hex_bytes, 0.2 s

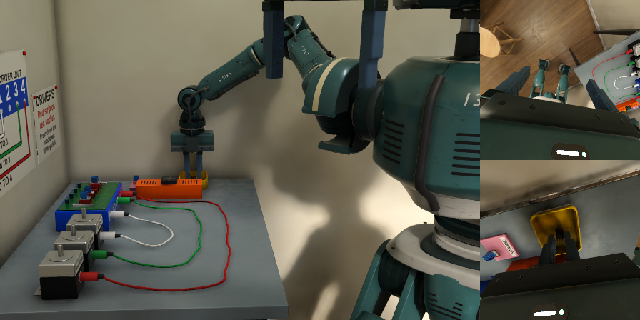R -122 409 1361, 1 100 1, 100 -1 5, 19. L 83 56 577, 0 100 0, -73 0 69, 110. Base. Camera 438, 0 26 97, 100 0 0

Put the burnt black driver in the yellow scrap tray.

7FF7FF806800800800C0B800800800800800800000800800800
